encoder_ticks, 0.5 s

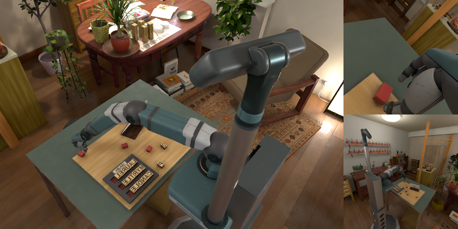R joints -16 80 59 5 4, 748 213 62, -1 4 -100, 98 22 0, 28, tips 15 17 124, 15 77 125, 6 43 74. Torso joints 800. Base. Camera -181 559 1247, 45 -53 -72, -75 -66 3
1868,2953,2715,2102,2093,28,15,17,124,15,77,125,6,43,74,800,0,0,2048

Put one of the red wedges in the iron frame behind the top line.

1862,2989,2675,2104,2082,21,15,22,124,15,73,125,6,43,74,800,0,0,2048
